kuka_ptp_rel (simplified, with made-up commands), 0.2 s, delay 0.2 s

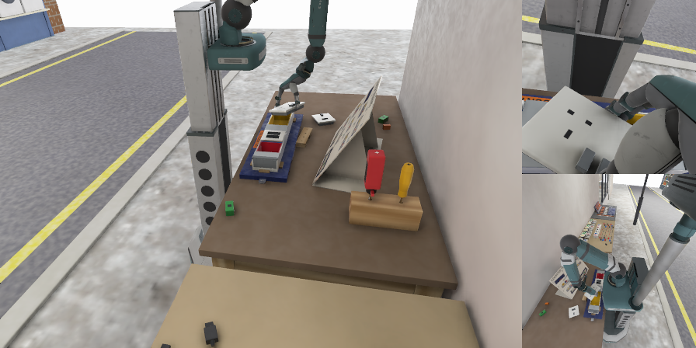R joints -5 46 135 29 -138, 256 -17 132, 1 -41 -91, -86 47 -22, 82, tips 16 -2 125, 23 98 127, 6 93 125. Torso joints 865. Base. Camera 350 -1394 688, -13 83 -54, 99 14 -3

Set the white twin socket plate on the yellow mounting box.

PTP_REL {A1 -2.79, A2 0.77, A3 0.32, A4 1.10, A5 -5.25}
GRIP(67.5)
